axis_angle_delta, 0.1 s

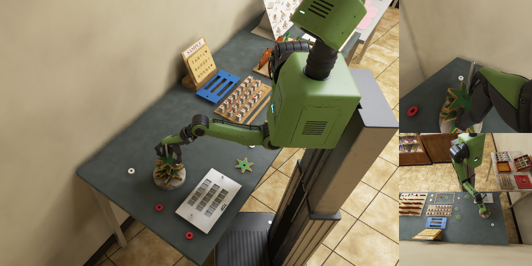R 478 -105 113, 15 39 -91, 91 -42 -3, 31, tips 18 15 111, 16 77 109, 6 45 63, -10 43 56. Base. Camera 336 644 1159, 1 -65 -76, -100 -2 1

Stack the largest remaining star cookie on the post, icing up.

position: 0.0 0.0 -0.6; rotation: 0.49 -0.80 0.35 0.1; gripper: 1.6; thumb: 0.0 0.6 -0.1; index: 0.1 -0.5 -0.1; middle: 0.0 0.0 0.0; ring: 0.0 -0.1 0.1
base: 0.0 0.0 0.0
